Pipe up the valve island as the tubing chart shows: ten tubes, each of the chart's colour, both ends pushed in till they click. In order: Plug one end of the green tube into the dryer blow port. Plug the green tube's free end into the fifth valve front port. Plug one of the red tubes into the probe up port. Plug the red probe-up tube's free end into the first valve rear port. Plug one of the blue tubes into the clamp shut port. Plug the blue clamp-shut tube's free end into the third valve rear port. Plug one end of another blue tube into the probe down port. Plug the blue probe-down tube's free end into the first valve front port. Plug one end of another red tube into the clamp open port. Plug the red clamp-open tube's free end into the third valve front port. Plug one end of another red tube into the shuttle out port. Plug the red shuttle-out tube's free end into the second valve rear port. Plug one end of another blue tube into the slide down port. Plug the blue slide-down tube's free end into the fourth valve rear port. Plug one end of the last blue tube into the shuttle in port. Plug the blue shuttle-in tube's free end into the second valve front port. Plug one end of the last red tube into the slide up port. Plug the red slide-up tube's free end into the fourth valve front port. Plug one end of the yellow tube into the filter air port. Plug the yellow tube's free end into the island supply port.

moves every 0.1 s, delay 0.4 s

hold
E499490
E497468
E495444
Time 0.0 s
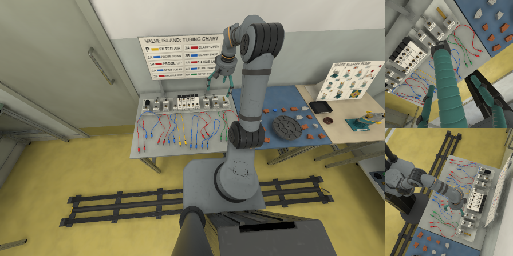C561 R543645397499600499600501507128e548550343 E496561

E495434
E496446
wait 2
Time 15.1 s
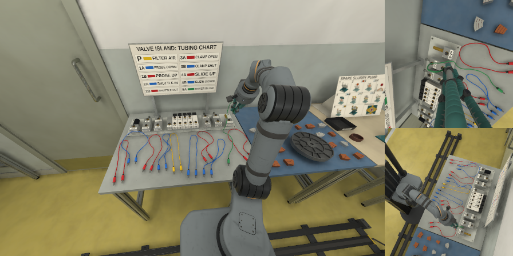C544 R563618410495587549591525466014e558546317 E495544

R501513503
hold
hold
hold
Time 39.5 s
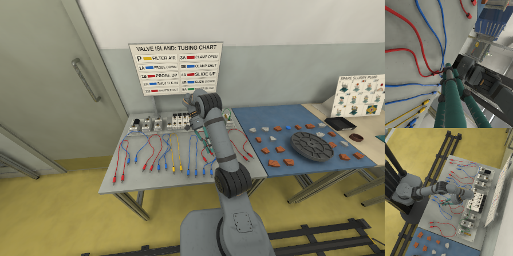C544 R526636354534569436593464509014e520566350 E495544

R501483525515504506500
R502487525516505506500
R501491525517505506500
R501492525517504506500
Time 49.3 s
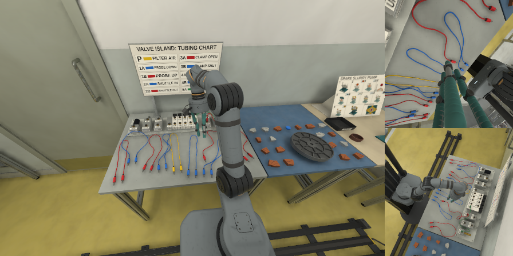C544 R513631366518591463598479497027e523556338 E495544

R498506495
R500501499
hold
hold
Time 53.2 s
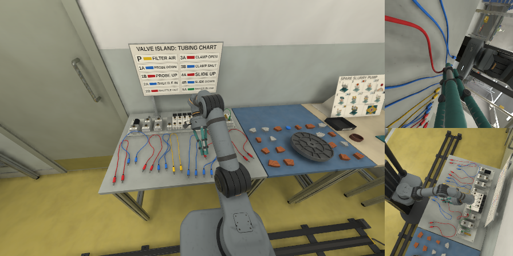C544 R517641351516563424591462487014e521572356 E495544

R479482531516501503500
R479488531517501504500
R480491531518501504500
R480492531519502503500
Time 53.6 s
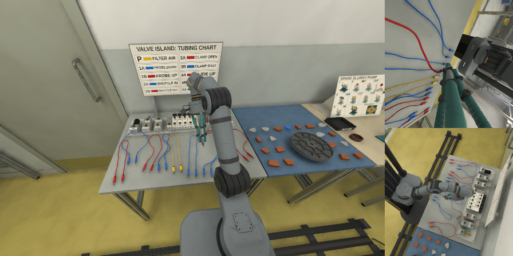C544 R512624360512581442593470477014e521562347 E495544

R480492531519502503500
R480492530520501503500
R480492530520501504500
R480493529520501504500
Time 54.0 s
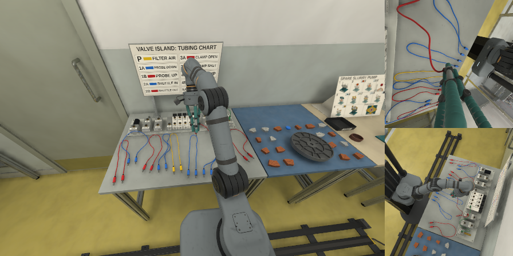C544 R503620373507593464593482469014e518561345 E495544

R479493530519501504500
R479493530519501503500e501492486
R478494530520501503500
R479494531520501504500
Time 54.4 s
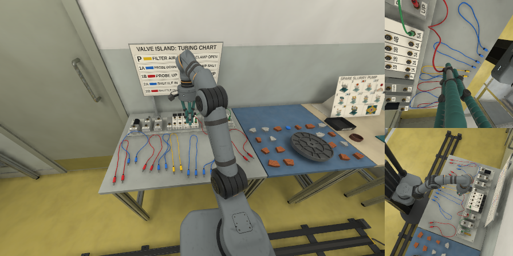C544 R495617385502600491593495465014e517558340 E495544

R477494532520501504500
R476497534519501503500
R475501535519501503500
R475511535519501503500
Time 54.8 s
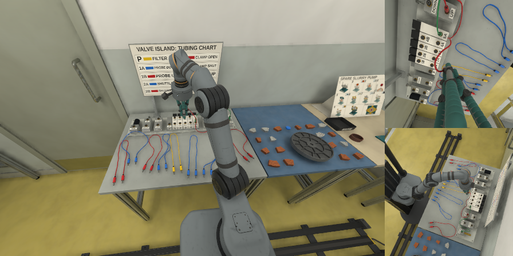C544 R485614400498597522593511464014e516555335 E495544

R476521534519501503500
R479531527515500502500
R484537519510500502500
R490533512
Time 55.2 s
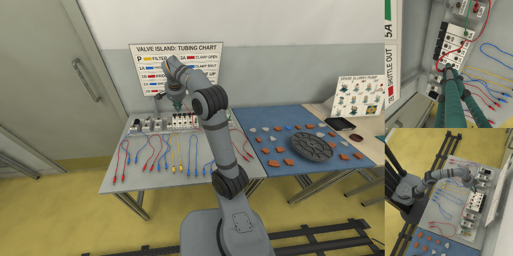C544 R475617414495588547591523466014e513554332 E495544

R494525507502499501500
R497513503
R499504501
hold
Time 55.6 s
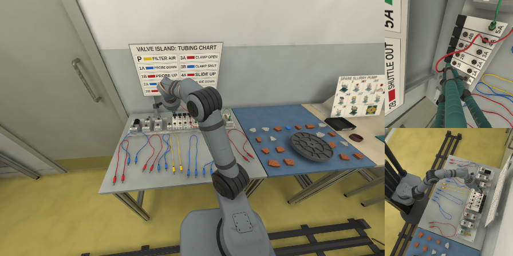C544 R470630421494582558591528468014e509557334 E495544

hold
hold
R500501500
hold
hold
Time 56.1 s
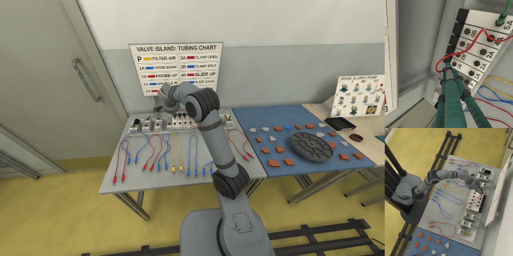C544 R469633422494581558591529469014e509558335 E495544

hold
R500501500
R501503500
R501505500500500499500
R501505500
R500505500
R500506500
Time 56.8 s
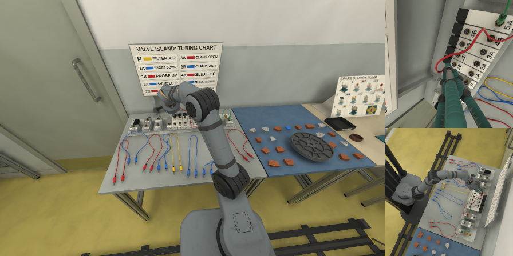C544 R469634422494581558591529469014e509558336 E495544

R500506500
R500505500
R501504500
R500504500
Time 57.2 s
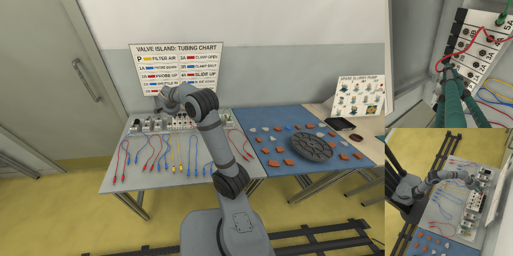C544 R469636422494581558591528469014e508559336 E495544

R500505500
R500505500
R500506500
R500508500
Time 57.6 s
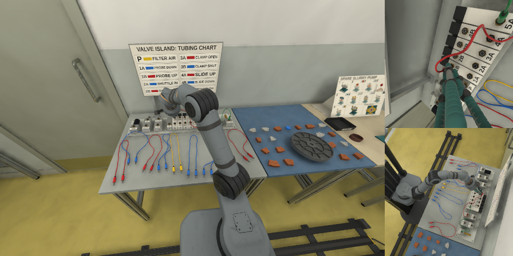C544 R469638423494581558591528469014e508559337 E495544

R500509500
R500508500
R499509500
R499501501500500500500
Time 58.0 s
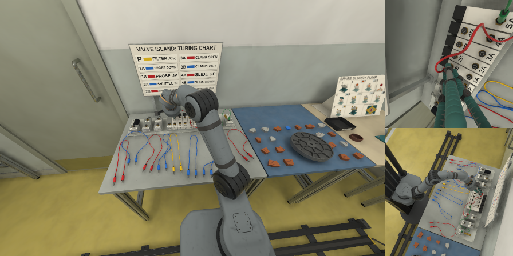C544 R469640423494581559591529470014e508560337 E495544

R499501501499500500500
hold
hold
hold
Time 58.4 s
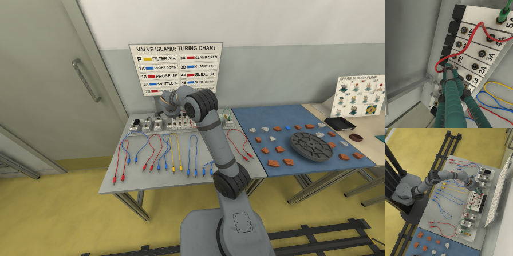C544 R469640423494580560591529470014e508560337 E495544

hold
R500505499499500500500
R500509499
R500513499
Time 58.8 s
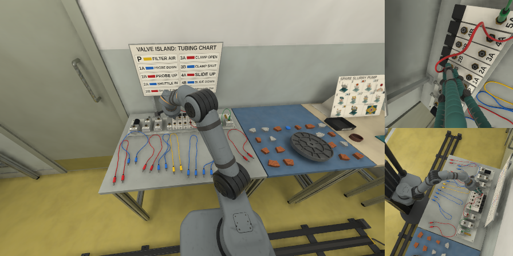C544 R469640423494581559591529469014e508560337 E495544

R500516498
R499518498497500499500
R500518497
hold
hold
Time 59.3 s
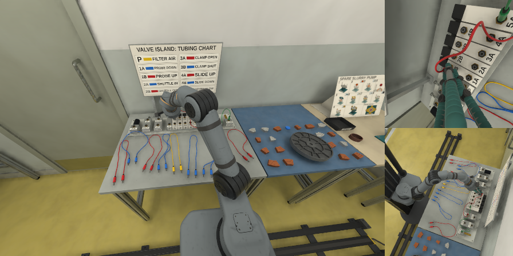C544 R469641423494579560591530470014e508560337 E495544

R500513498
R500507499
R500503500
R499500500
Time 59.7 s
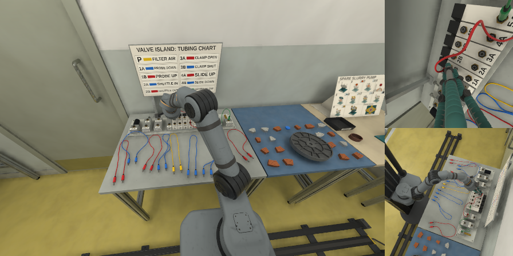C544 R469641423494579561591530471014e507560337 E495544

R499500500
hold
hold
R500499500
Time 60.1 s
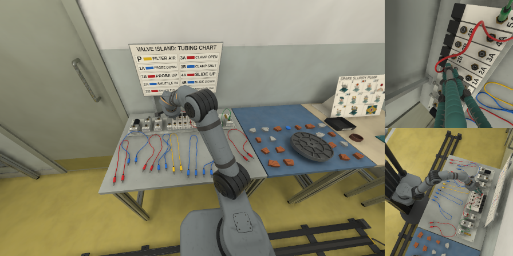C544 R469641422495581558591528469014e508560337 E495544

R500498500
hold
hold
hold
R500498500500500500513
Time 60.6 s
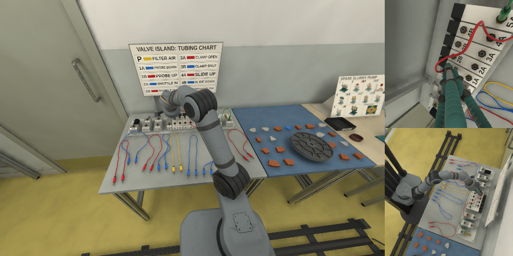C544 R469641422495581558591528469014e508560337 E495544

hold
hold
hold
hold
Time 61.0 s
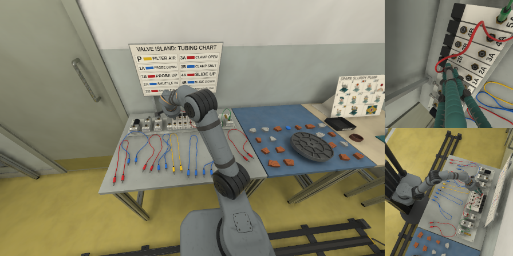C544 R469641422495582557591528469016e508560337 E495544

R500500500
R500493495
R501480485
R503468476
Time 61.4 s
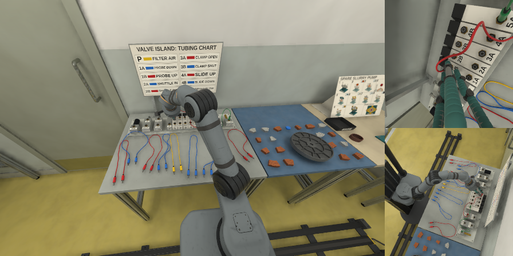C544 R469640423495582558591528469027e508560337 E495544

R504462470499500500500
R508463466495501499500
R515469463489502498500
R521478460484502498500
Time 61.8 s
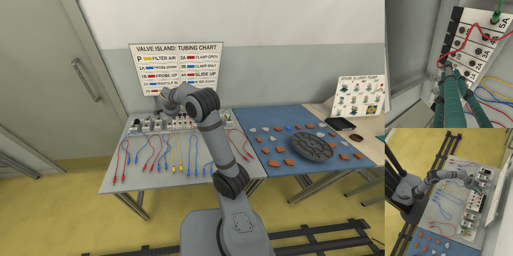C544 R470633417494581558591528469027e510555332 E495544

R526488459482502498500
R528497461481503498500
R529502464481503498500
R529505466480503499500
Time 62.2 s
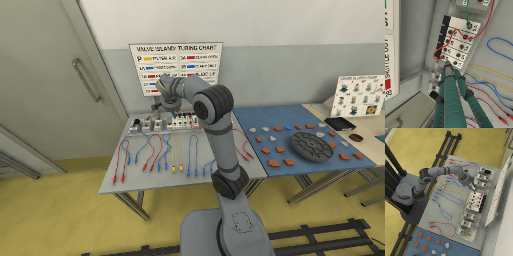C544 R477618399497590544591521464027e517549323 E495544

R529505467480503499500
R528505469481502499500
R527506469481502499500
R527508469480503499500
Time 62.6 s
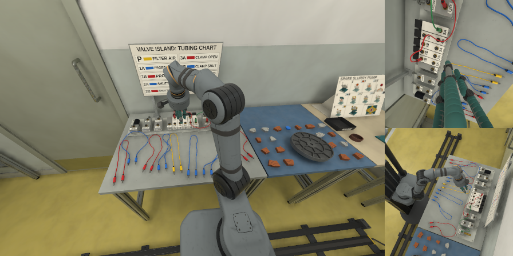C544 R490619383499598518590509456027e522548322 E495544

R527509469480503499500
R527511470480502499500
R528514469481502500500
R528518469481503500500
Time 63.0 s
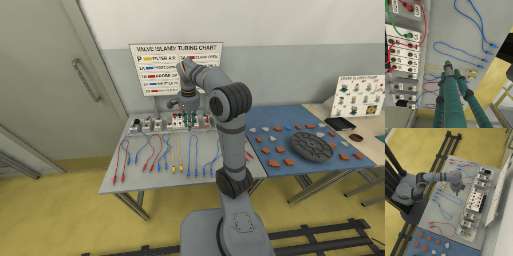C544 R500621372500600495588497453027e527548324 E495544

R529521468481503500500
R528523469482502500500
R527523470484502500500
R523520474487502500500
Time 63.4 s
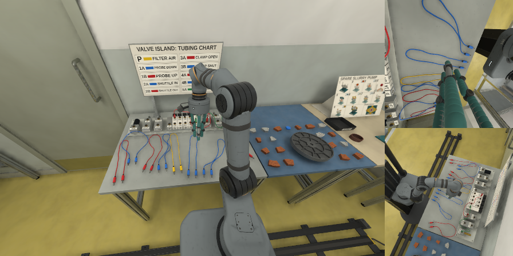C544 R511626359500595468587484453027e533550329 E495544

R517515480491501500500
R511509488495500500500
R504504495
R501501499
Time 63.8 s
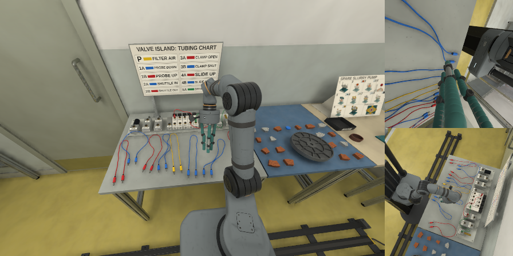C544 R524637345498583445585473456027e538552333 E495544

hold
hold
hold
R500506491494500500500
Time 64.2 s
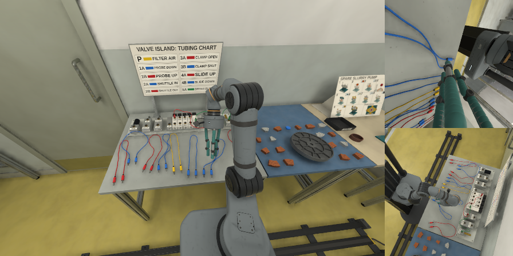C544 R526638343498582443585471456027e540552334 E495544

R500512482488501500500
R500515479484501501500
R500515480483501501500
R500518481484501501500
R500520484486500501500
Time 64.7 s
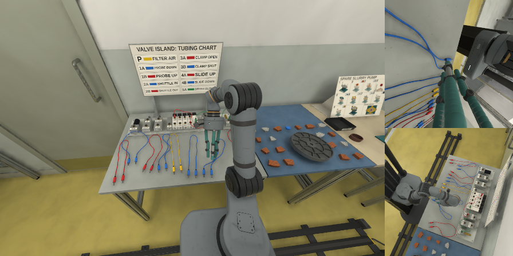C544 R526642338498575433585466460027e539554338 E495544

R500518489492500500500
R500514495
R500508498
hold
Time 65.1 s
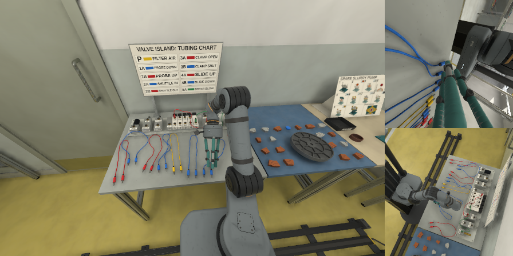C544 R526649331497558419585459467027e537564350 E495544

hold
hold
hold
R500501501500500500473
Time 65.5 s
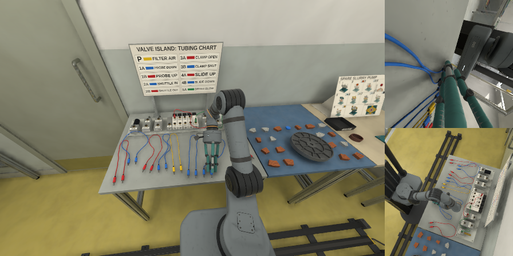C544 R526652329496557418585459468027e537567353 E495544

R500502501
hold
hold
hold
hold
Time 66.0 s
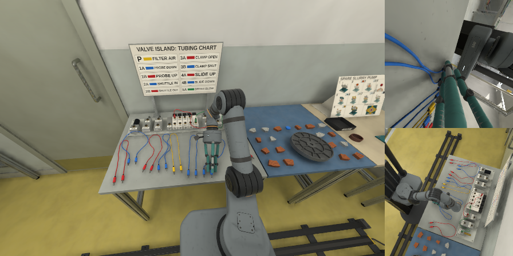C544 R526653329497557418585459468020e537567353 E495544

hold
hold
hold
R500484500502500500500
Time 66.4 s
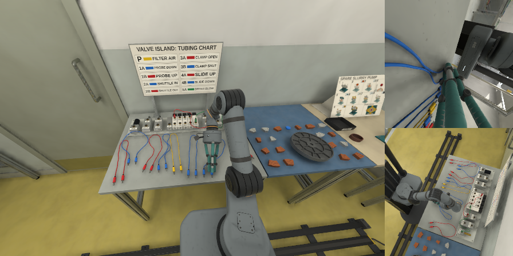C544 R526653329497557418585459468015e537567353 E495544

R500466500504500500500
R501454502508499500500
R501450508510499499500
R503453521513498499500
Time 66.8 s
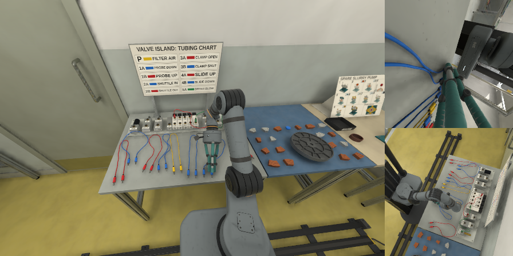C544 R526650329496558418585459467014e537565350 E495544

R505460532514498499500
R507472541515498499500
R508483546517498499500
R508489546518498500500
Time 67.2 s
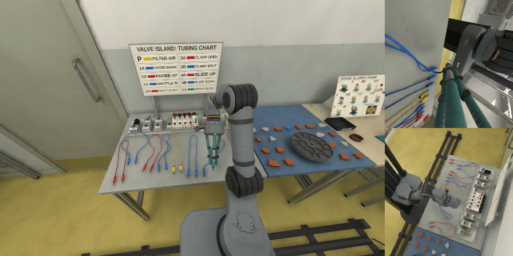C544 R526630334498572430586465462014e540552335 E495544

R507491544519498500500
R508492543520498500500
R508493542520498500500
R507493542520498500500
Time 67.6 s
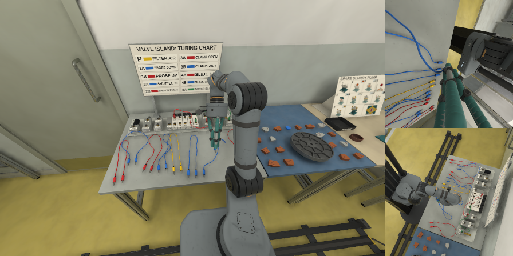C544 R529621352500587450587475456014e541551332 E495544

R507493542520498500500e507496491
R508493541521498500500e509496489
R508493541521498501500
R508493541520498502500
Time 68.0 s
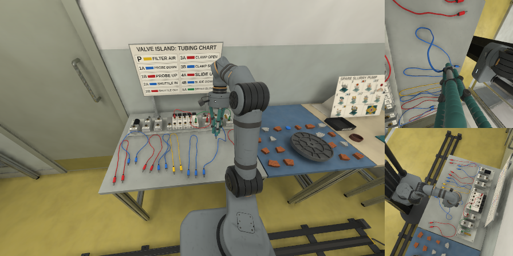C544 R532618368500596473588487454014e542550331 E495544

R508493542520498501500
R509494544521498501500
R509494545521498501500
R509496547520498502500
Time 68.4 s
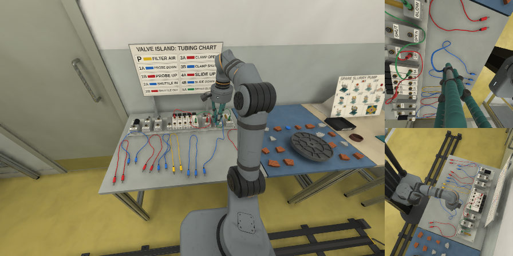C544 R535616386500600501589501455014e545549327 E495544

R509501549520498502500
R510511548519498502500
R509521544518498502500
R507532535514499501500
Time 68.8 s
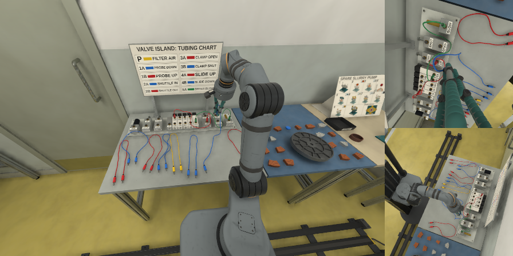C544 R538613404498596529590515459014e548548325 E495544

R505537527510499501500
R503533518
R503524511
R501512505501500500500
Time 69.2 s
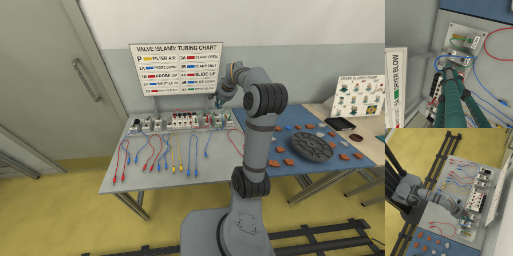C544 R542620424494585552591526467014e552550328 E495544

hold
R500501500
hold
hold
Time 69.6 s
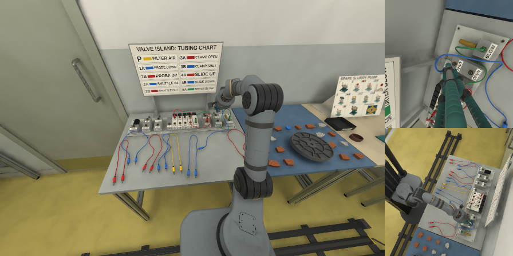C544 R543632431494582557591529469014e553552333 E495544

hold
hold
hold
R500501500
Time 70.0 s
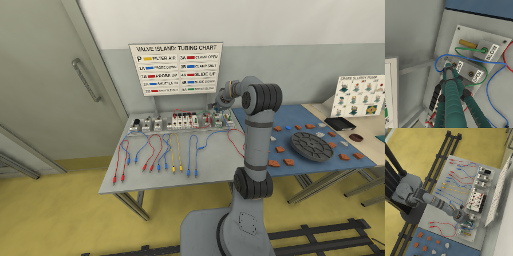C544 R543633431494582557591529469014e553553334 E495544

R500503499
R500505499
R499505500
R499505500
R499506499
R500505500
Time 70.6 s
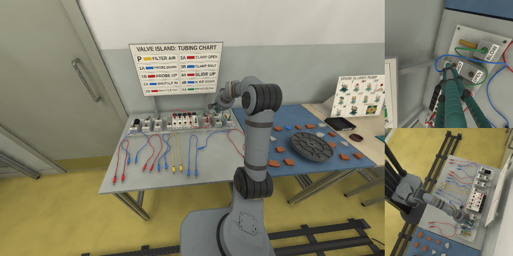C544 R543634430494582557591529469014e553553334 E495544

R501504500
R501504500
R500505500
R500505500
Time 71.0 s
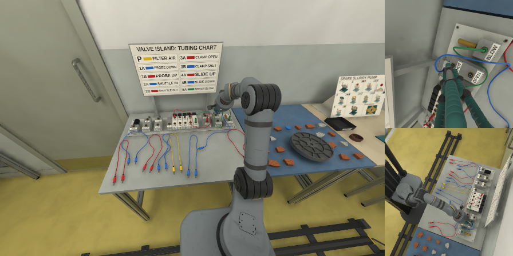C544 R543636430494582557591529469014e552553334 E495544

R500507500
R500507501
R500507501
R500507501
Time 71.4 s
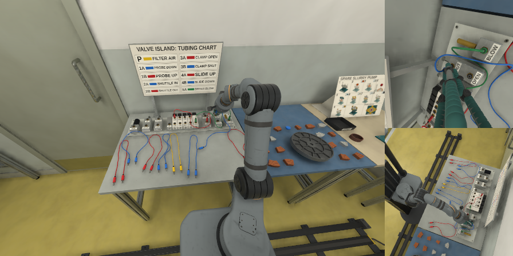C544 R543638431494581558591529469014e552553335 E495544

R500508501
R500510501
R500501501500500500500
R500501501499500500500
